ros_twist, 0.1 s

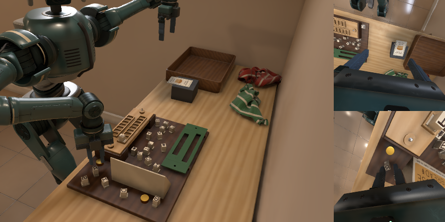R 352 -274 73, 0 1 -100, 75 67 1, 24. L 356 277 335, 0 0 -100, 0 100 0, 110. Base. Camera 782 -811 715, -29 78 -55, 92 38 6

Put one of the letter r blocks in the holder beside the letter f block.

right_twist: {linear: {x: 0.004, y: -0.017, z: -0.022}, angular: {x: 0.02, y: -0.04, z: 0.08}}
right_gripper: {position: 0.024}
left_twist: {linear: {x: 0.000, y: 0.000, z: 0.000}, angular: {x: 0.00, y: 0.00, z: 0.00}}
left_gripper: {position: 0.110}
cmd_vel: {linear: {x: 0.000, y: 0.000}, angular: {z: 0.00}}
